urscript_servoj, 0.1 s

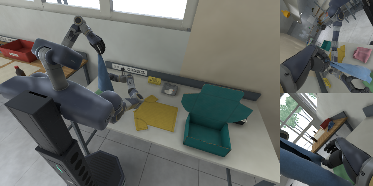R joints 6 63 -63 38 139 -73 -10, 520 119 179, -75 65 -14, 66 75 0, 28, tips 15 25 124, 21 69 125, 4 69 125, -13 69 122, -27 71 109. L joints 24 102 -44 54 124 -109 -67, 480 77 450, 11 -31 -94, 52 83 -21, 0, tips 15 -41 122, 21 -55 124, 4 -55 125, -12 -51 122, -27 -54 110. Torso joints 544. Base. Camera -334 -491 923, 72 22 -66, 33 -94 4
servoj([0.1029, 1.0965, -1.1081, 0.6559, 2.4206, -1.2827, -0.1755]) # right
rq_move(179) # right
set_thumb([0.015, 0.025, 0.124]) # right
set_index([0.021, 0.069, 0.125]) # right
set_middle([0.004, 0.069, 0.125]) # right
set_ring([-0.013, 0.069, 0.122]) # right
set_little([-0.027, 0.071, 0.109]) # right
servoj([0.4134, 1.7826, -0.7598, 0.9456, 2.1666, -1.9069, -1.1731]) # left
rq_move(255) # left
set_thumb([0.015, -0.041, 0.122]) # left
set_index([0.021, -0.055, 0.124]) # left
set_middle([0.004, -0.055, 0.125]) # left
set_ring([-0.012, -0.051, 0.122]) # left
set_little([-0.027, -0.054, 0.110]) # left
set_torso([0.544])
set_base([0.000, 0.000, 0.0000])

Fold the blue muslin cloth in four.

set_index([0.020, 0.069, 0.125]) # right
set_thumb([0.015, -0.044, 0.122]) # left
set_index([0.021, -0.053, 0.124]) # left
set_middle([0.004, -0.054, 0.124]) # left
set_base([0.000, 0.000, -0.0002])
